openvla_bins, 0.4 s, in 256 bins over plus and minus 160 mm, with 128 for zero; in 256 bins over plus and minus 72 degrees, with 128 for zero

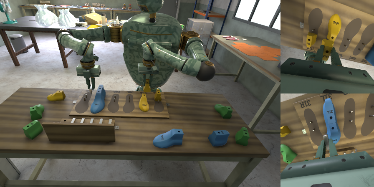R -269 -39 830, -5 82 56, 100 4 4, 13. L 41 -58 886, -4 82 57, -100 0 -7, 23. Base. Camera 590, 5 -82 -57

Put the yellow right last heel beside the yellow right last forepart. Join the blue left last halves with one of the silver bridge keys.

145 116 155 128 128 128 0 118 145 151 128 131 129 0 128 128 128
